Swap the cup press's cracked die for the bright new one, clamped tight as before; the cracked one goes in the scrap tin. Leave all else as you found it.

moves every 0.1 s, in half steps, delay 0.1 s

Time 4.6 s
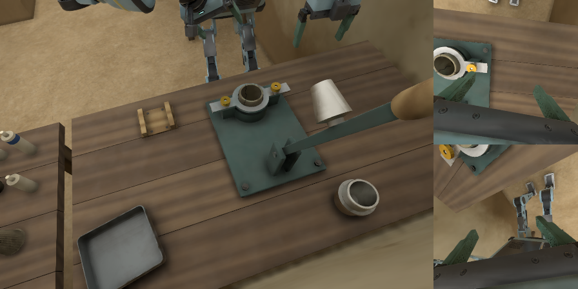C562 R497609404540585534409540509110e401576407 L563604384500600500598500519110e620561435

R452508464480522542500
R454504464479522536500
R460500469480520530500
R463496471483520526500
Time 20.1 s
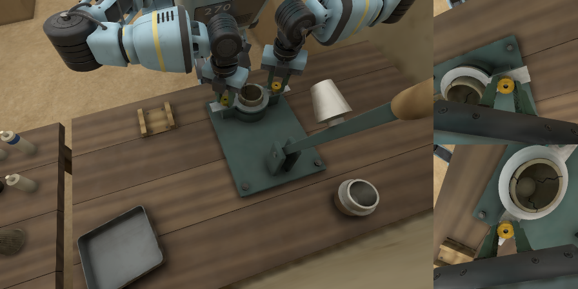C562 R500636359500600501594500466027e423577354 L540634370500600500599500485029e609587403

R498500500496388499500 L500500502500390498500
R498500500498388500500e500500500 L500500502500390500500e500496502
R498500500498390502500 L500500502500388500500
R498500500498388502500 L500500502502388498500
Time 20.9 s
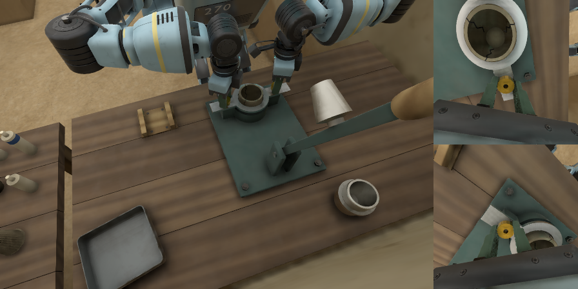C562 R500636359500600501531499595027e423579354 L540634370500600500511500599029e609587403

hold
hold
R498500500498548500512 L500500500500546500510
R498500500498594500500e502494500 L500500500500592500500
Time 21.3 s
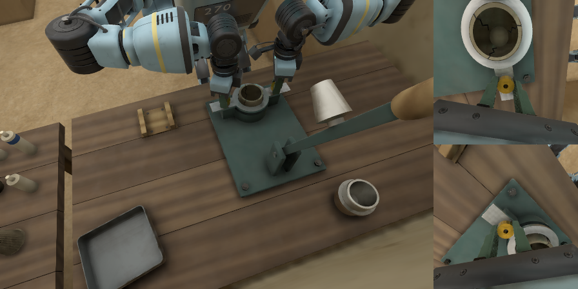C562 R500636359500600501530499595027e423579354 L540634370500600500512500599029e609588403

R498500500500610500500 L498500500500608500500e500494500
R500498500500612500500 L498498502500610500500
R500500500500612498500 L500498500500612500500
R500504502502610498500e500500500 L500502500500612500500
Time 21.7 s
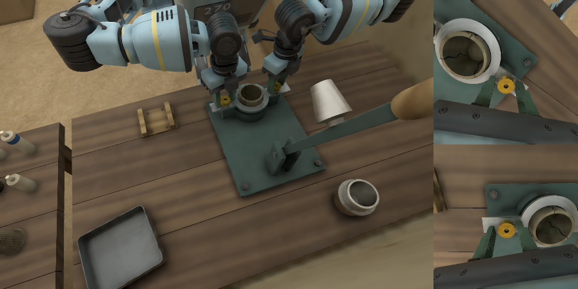C562 R500636359500600500590500543039e423577354 L540634371500600500580500559039e609587403

R500500500502610498500 L500500500500610500500e502498500
R500498500502612500500 L500500500500610500500
R500496498500610500500 L500498500500610502500
R500502500500610498500 L500502500502610500500
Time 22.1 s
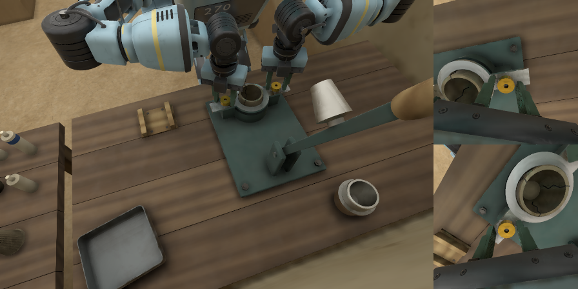C562 R499636359500600501592500462039e422577354 L540634370500600500598500480039e609587403

R502500500500612498500e500494500 L500500500500612500500e500494500
R500500500502612498500 L500500500500612500500
R500500500502610500500 L502500500500610500500
R500500500502610500500e502492500 L500500500500610502500
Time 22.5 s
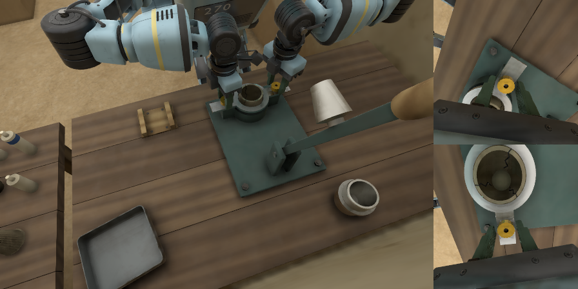C562 R500636359500600500533500406039e422576354 L540634371500600500551500414039e609587403

R500500500500610500500 L500500500500610502500
R500500500500610498500 L500500500500610500500e502496500
R500500500500610498500 L500500500500612500500
R500500500500610500500e502490500 L498498500500610500500
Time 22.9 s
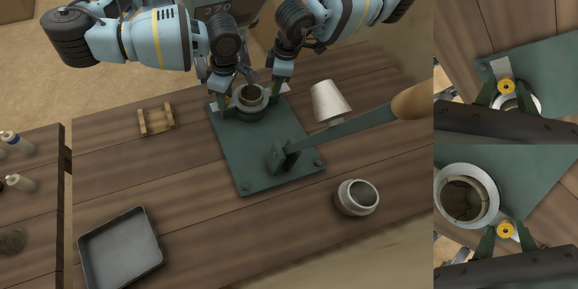C562 R500636359500600500452500412039e423575354 L540634370500600500470500404039e609587403

R500500500502612500500 L500500500500612502500
R500500500502610498500 L500500500500610502500
R500500500500610498500e500492502 L500500500500610500500e500496500
R500500500500610500500 L500500500498610500500
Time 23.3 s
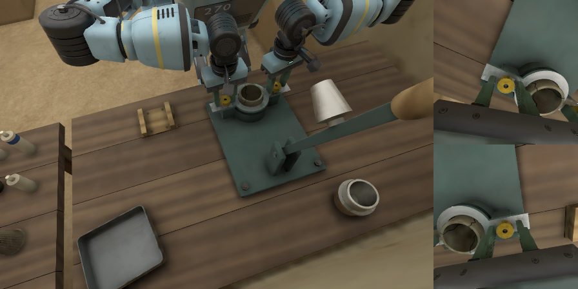C562 R499636359500600500401500487039e423573354 L540634370500600500405500468039e609587403

R500500500502612500500 L500500500500612502500
R500500500502610498500e502492500 L500502500500610502500e500500500
R500500500500610498500 L500500500500610500500
R500500500500602500500 L500498500500602500500
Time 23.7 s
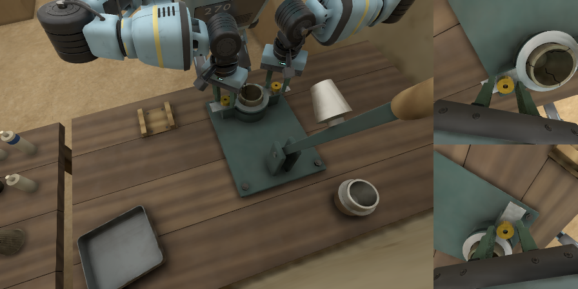C562 R500636359500600500424500565039e423572354 L540634371500600500413500549039e609587403

R500500500502564500500 L500500500500564500500
R500500500502524500461 L500502500500524500461
L500500500
R500500500500494500500 L500500500500494500500
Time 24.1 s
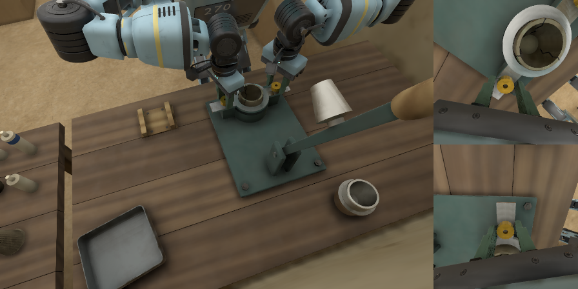C562 R500636358500600500446500584029e423572354 L540634371500600500431500572039e609588403

R500500502498454500500e500496500 L500500500500454500500e500494500
R500500502498412500500 L500500500500412500500
R500500502500392500500 L500498500500392500500
R500500502500388502500e498506500 L500498500500390500500e500502500
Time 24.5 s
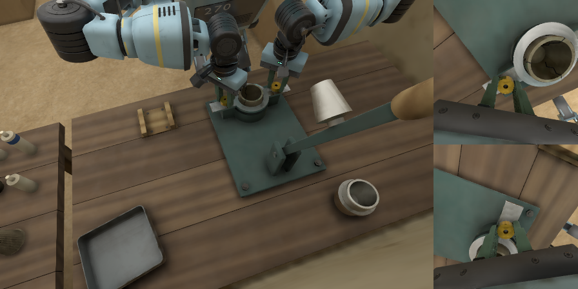C562 R500636358500600500416500554028e423572354 L540634370500600500407500536027e609587403

R498500502498386502500 L500498500500388500500
R498500502498388502500 L500498502500390498500e500496500
R498500502500388502500 L500498502500390498500
R498500502500388502500 L500498502500390498500
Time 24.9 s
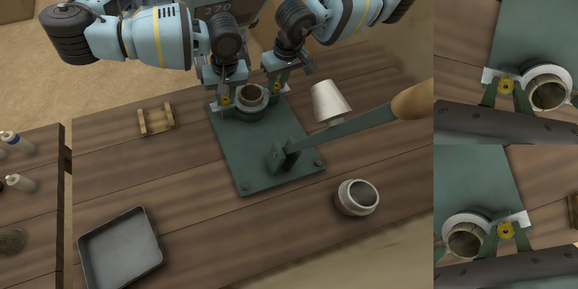C562 R500636359500600500404500473027e423573354 L540634370500600500411500455027e609587403

R498500500500386500500e498502500 L500498502500388498500e496496498
R498500500500388502500 L500498502500388498500
R498500500498390502500 L500498500502390500500
R498500500498388502500 L500498500502390500500e500494500
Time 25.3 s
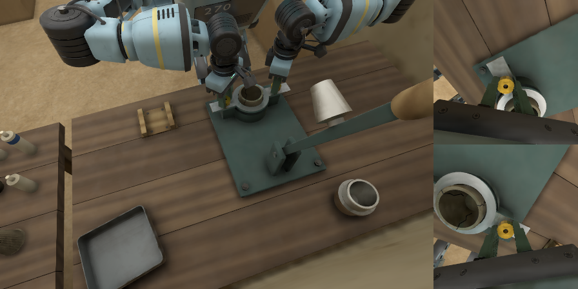C562 R500636359500600501456501410027e423575354 L540634370500600499474499403027e609587403

R498500500498388502500 L500498500502388498500
R498500500498390502500e498498500 L500498500502388498500
R498500500496390501500 L500498500500390500500
R498500500496388501500 L500498500500388500500
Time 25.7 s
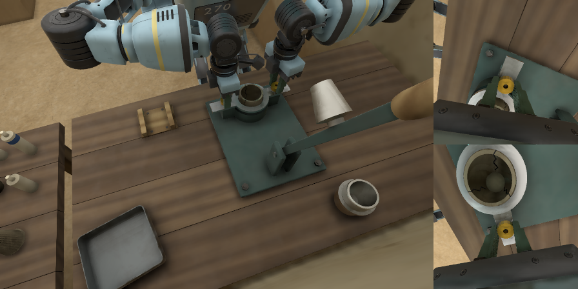C562 R500636359500600501537501407027e423576354 L540634370500600500555500416027e609587403

R498500500496388499500 L500498500502388500500
R498500500496390499500e498500500 L500498500500390500500e500496500
R498500500496388499500 L500498500500388498500
R498500500496388499500 L500498500500388498500
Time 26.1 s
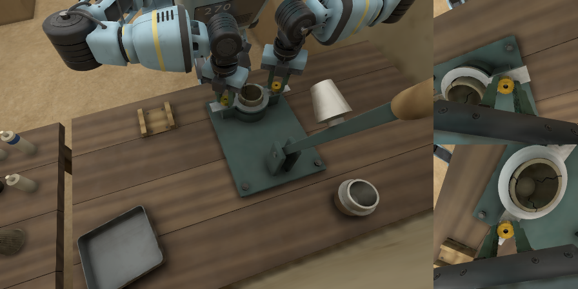C562 R500636359500600501594500465027e423577354 L540634370500600500599500484027e609587403

R498500500498388500500 L500498500500388500500e500496500
R498500500498388502500 L500498500500388498500
R498500500498388502500e498498500 L500498500502390498500
R498500500498390500500 L500498500502390500500
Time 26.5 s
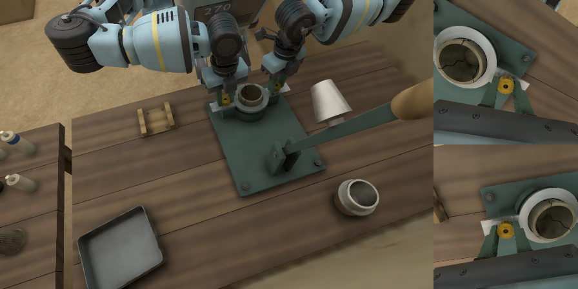C562 R500636359500600501583499556027e423578354 L540634370500600500571500571027e609587403

R498500500498390502500 L500498500500388498500
R498500500496396501500e500500500 L500498500500396498500e496496498
R498500500498434500500 L500498500502436500500
L500498500502476500500
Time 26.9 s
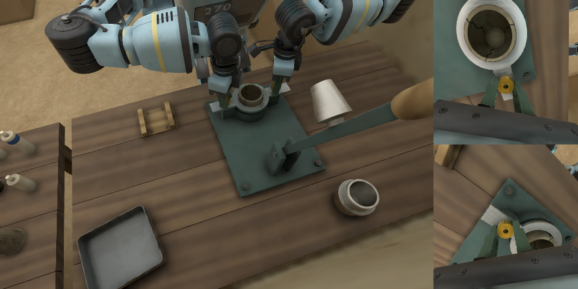C562 R500636359500600501530499595027e423579354 L540634370500600500512500599027e609587403

hold
hold
R498500500498546500512 L500500500500548500511
R498500500500594500500 L500500500500594500500
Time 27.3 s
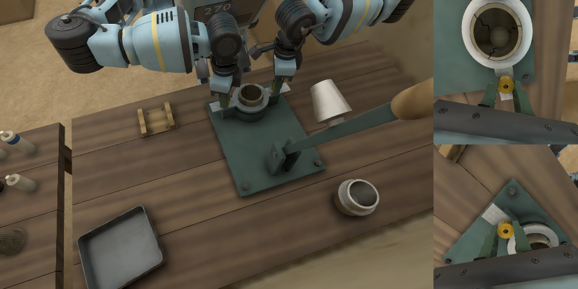C562 R500636359500600500538499592027e423579354 L540634370500600499521501598035e609587403

R498500500500612500500e500492500 L500500502502610500500e500496500
R500500500500610500500 L500500502502610500500
R500498500500610500500 L500500500500610500500
R500500500502612498500e498494502 L498500500500610500500
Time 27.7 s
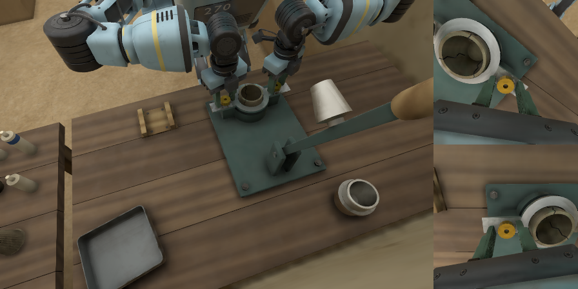C562 R500636359500600500590500543039e423578354 L540634371500600500581500559038e609587403

R500500500502610498500 L498500500500610500500
R500500500500610498500 L500500500500610502500
R500502502500610500500e498494500 L502502500500612502500
R500500500502610498500 L502498500500612500500
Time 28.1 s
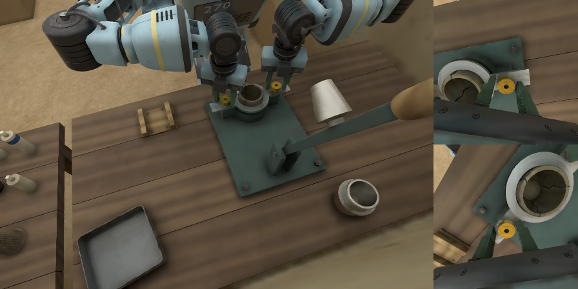C562 R499636359500600500592500461039e422577354 L540634370500600500598500480038e609587403

R502498500502610498500 L500498500500610500500e500494498
R500498500500612500500e500490500 L498500500500610500500
R500500500500612500500 L500500500500610500500
R500500500500610498500 L500500500500610500500
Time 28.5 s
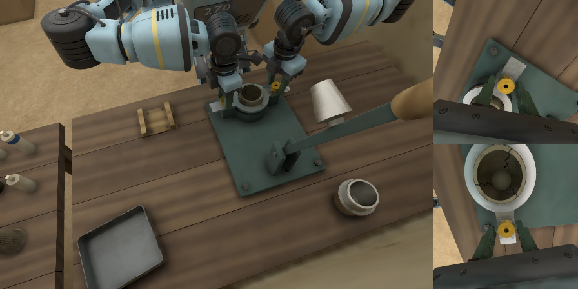C562 R499636359500600500533500406039e423576354 L540634370500600500551500414038e609587403

R500502500502612498500e502498500 L500502500500612502500
R500500498502610498500 L500500500500612502500e500496500
R500498500500610500500 L500498500500610500500
R500498500500610500500 L500498500500610500500
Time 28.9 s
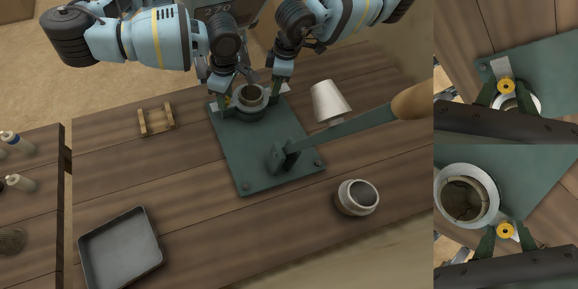C562 R500636359500600500443500418039e423574354 L540633370500600500460500408038e609587402

R500502500502610498500e502494500 L500502500500610500500
R500500500502610498500 L500500500500610502500
R500500500500612500500 L500500500500610502500e504496502
R500500500500612500500 L500500500500610500500
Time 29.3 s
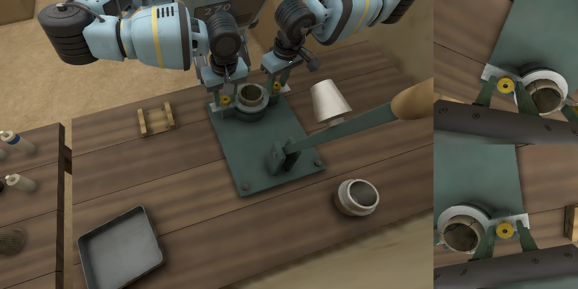C562 R499636359500600500401500487039e423573354 L540634370500600500405500468038e609587403

R500500500502610498500 L500500500500610500500
R500500500502608498500e498490502 L500502500500610502500
R500500500500610500500 L500500500500610502500e500498500
R500500500500604500500 L500498500500604502500
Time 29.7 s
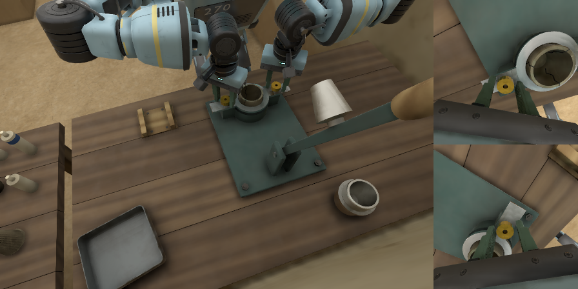C562 R499636358500600500417500556039e423572354 L540634370500600500408500539038e609588403

R500500500500564498500 L500498500500566500500
R500500500500524500461 L500502500500524500462
R500500500
R500500500500492500500 L500500500500492500500
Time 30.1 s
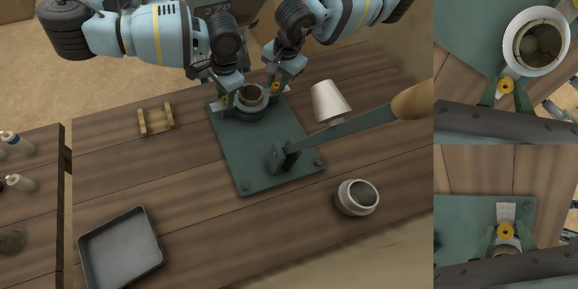C562 R500636358500600499446500584029e423571354 L540634370500600500431500572027e609587403

R500500502500454500500 L500500502500454500500
R500500502500412500500 L500500502500412500500e500496500
R500500502500392502500 L500500502500392500500
R498500502500388502500e502504500 L500500502500388498500
